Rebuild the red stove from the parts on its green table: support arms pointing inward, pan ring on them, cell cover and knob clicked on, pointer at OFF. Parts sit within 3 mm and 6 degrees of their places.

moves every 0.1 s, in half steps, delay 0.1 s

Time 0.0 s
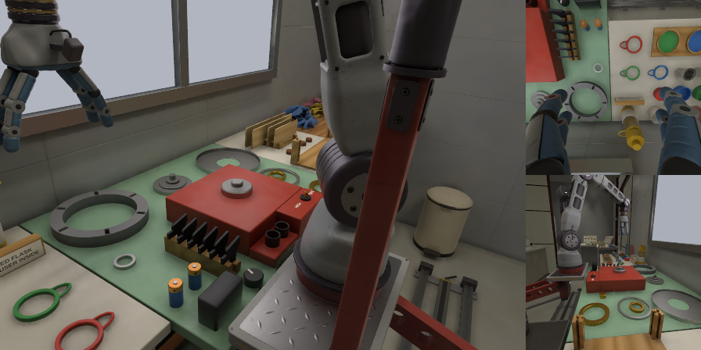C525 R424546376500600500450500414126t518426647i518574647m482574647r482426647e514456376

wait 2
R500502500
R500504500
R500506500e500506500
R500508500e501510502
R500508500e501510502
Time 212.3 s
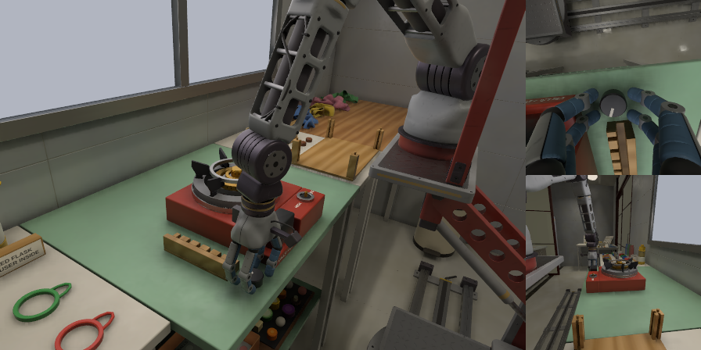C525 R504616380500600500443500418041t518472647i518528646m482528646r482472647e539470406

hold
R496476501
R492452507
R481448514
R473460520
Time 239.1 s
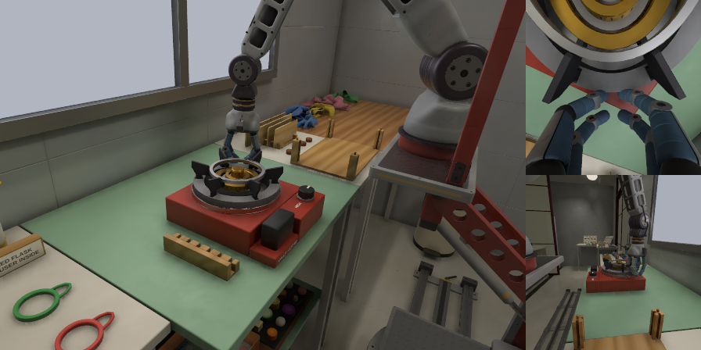C525 R491597474500600500400500501012t518486647i518514647m482514646r482486646e536451469

hold
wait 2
R500500508t500496499i500504500m500504500r500496500
R500498521t500491499i500509500m500507500r500492500
R501486533t500488500i500511500m500510500r500490500
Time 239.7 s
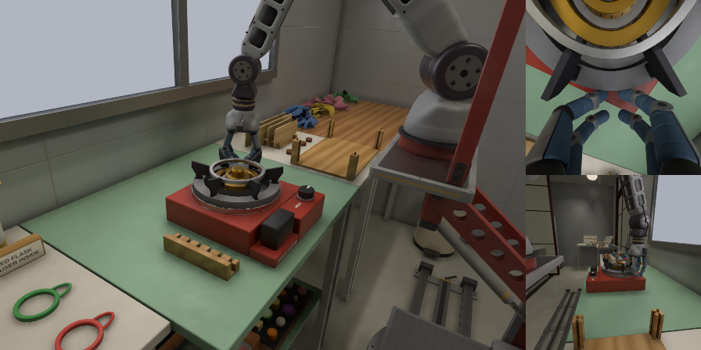C525 R491596476500600500400500501019t519482646i518517646m482517646r482483646e536451470

R502470541t500489501i500511500m500512500r500488500
R499448548t500490501i500511500m500512500r500488500
R500430550t500490500i500511500m500512500r500488500
R501414548t500489500i500512500m500512500r500488500
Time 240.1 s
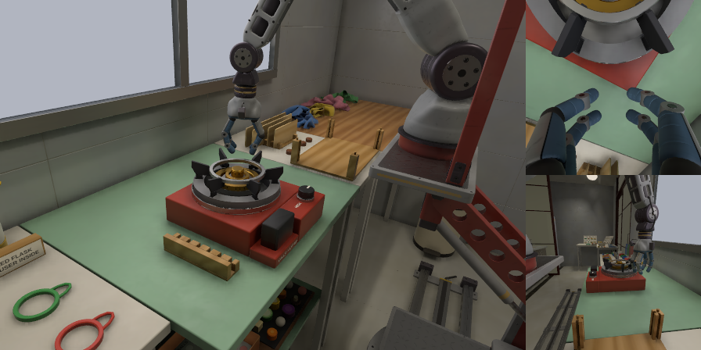C525 R491586485500600499400500501046t519469647i518530647m482530646r482470646e543445475

R500408542t500489500i500512500m500512500r500488500
R499408534t500489500i500512500m500512500r500488500
R502414527t500489500i500512500m500512500r500488500
R501430518t500489500i500512500m500512500r500488500
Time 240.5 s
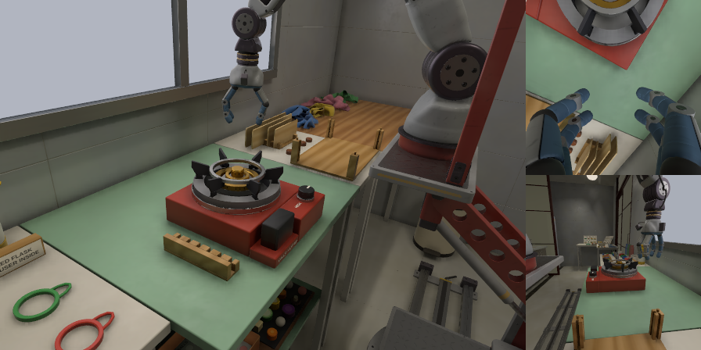C525 R491568492500600499400500501070t519457647i518543647m482542647r482458647e553438476

R501448512t500489500i500512500m500512500r500488500
R500472506t500488500i500512500m500512500r500488500
Rt500489500i500512500m500512500r500488500
Ri500508500
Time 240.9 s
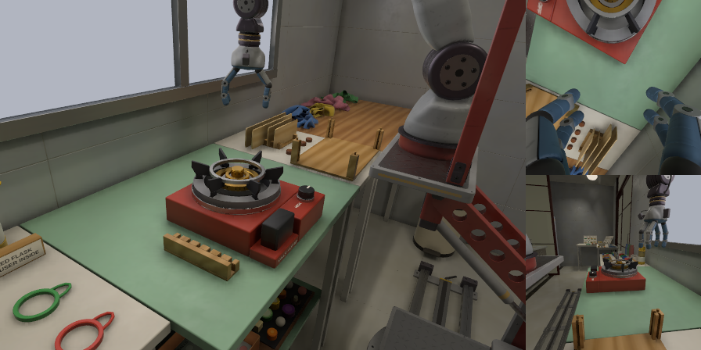C525 R491559495500600499400500501102t519441647i518559647m482558647r482442647e559433476

R499500498
hold
hold
hold
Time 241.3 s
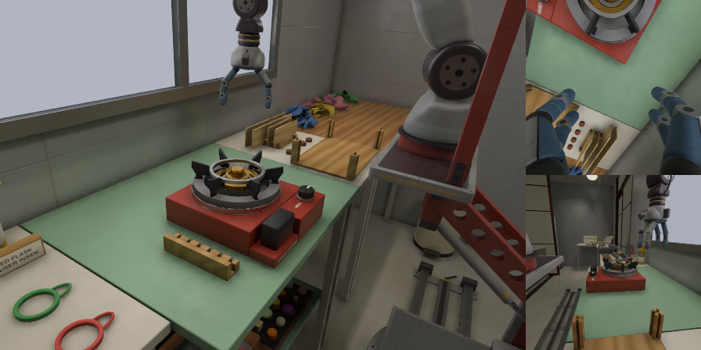C525 R491559495500600499400500501109t519438647i518563647m482563647r482437647e559433476

hold
hold
hold
hold
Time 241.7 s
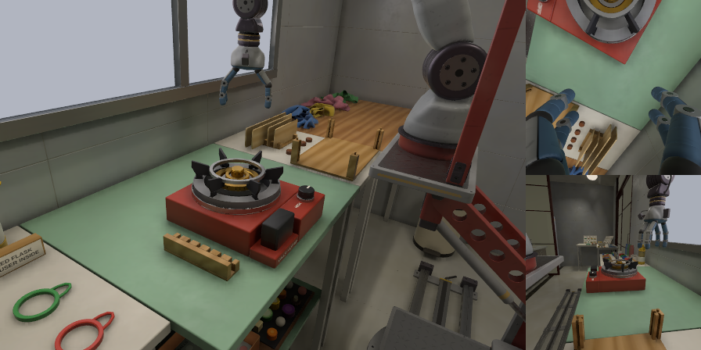C525 R491559495500600499400500501109t519437647i518563647m482563647r482437647e559433476

hold
hold
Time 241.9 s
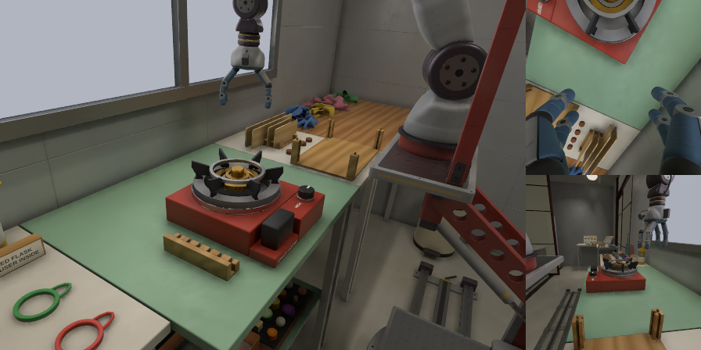C525 R491559495500600499400500501109t519437647i518563647m482563647r482437647e559433476

hold
hold
hold
hold
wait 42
done
